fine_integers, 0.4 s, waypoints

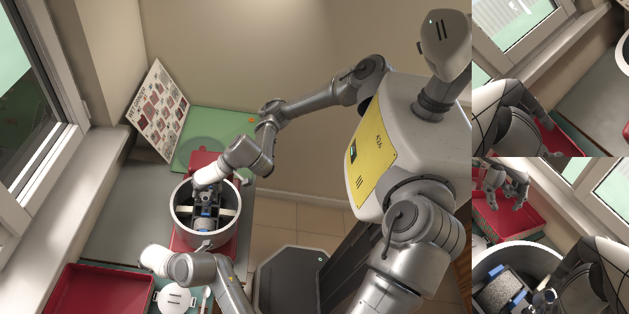R 527 8 246, 1 1 -100, 95 32 1, 10, tips 16 33 134, 16 69 135, 7 49 68, -11 46 60. L 631 226 201, 16 -6 -99, -93 34 -17, 19, tips 15 -26 134, 16 -76 135, 7 -46 80, -11 -44 71. Base. Camera 433 550 1101, 2 -65 -76, -99 -12 8
52731,836,24592,18285,25539,126,952,1565,3290,13409,1634,6859,13528,724,4865,6792,-1128,4643,6012,63100,22568,20135,-17418,24882,-2192,1933,1451,-2578,13393,1648,-7624,13549,715,-4639,7951,-1079,-4350,7115,0,0,0

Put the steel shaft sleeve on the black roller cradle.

52613,696,23710,18285,25539,113,0,1757,4963,12846,1907,5138,12985,721,4868,6786,-1126,4617,5985,63110,22555,20131,-17413,24878,-2173,1956,1433,-2465,13363,1638,-7652,13547,710,-4634,7873,-1082,-4390,7149,-22,-9,-1
